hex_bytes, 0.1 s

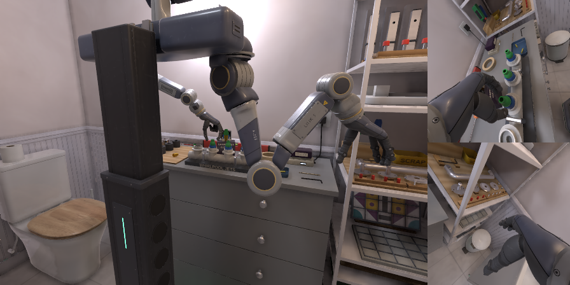R 425 200 603, -1 100 0, 100 1 2, 96, tips 15 -12 123, 21 106 124, 4 106 125, -13 107 122, -28 104 102. L -7 242 1090, 0 100 -1, -99 0 -13, 42, tips 15 -19 125, 23 -75 125, 7 -75 125, -10 -42 64, -21 -39 59. Base. Camera 388, 0 24 97, 100 1 0

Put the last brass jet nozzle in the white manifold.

8008008008008008000008008008008008008008008008008008008008008008007EC8167C67FF83776F90A80080080080080080080080080080081080C800800800800800800
